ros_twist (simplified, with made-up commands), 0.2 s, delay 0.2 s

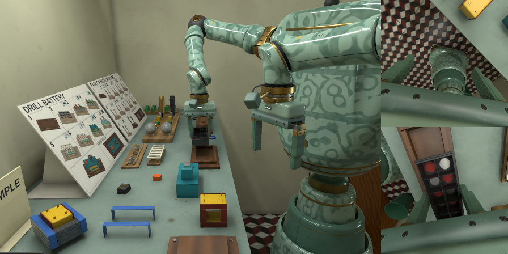R 331 -310 876, 0 0 -100, 88 -48 0, 58. L 378 130 961, 0 0 -100, 0 -100 0, 110. Base. Camera 791 558 1198, -42 -86 -29, -90 44 -3

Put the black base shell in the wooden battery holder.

right_twist: {linear: {x: 0.017, y: 0.070, z: -0.015}, angular: {x: -0.04, y: -0.04, z: 0.00}}
right_gripper: {position: 0.048}
left_twist: {linear: {x: 0.000, y: 0.000, z: 0.000}, angular: {x: 0.00, y: 0.00, z: 0.00}}
left_gripper: {position: 0.110}
cmd_vel: {linear: {x: 0.000, y: 0.000}, angular: {z: 0.00}}
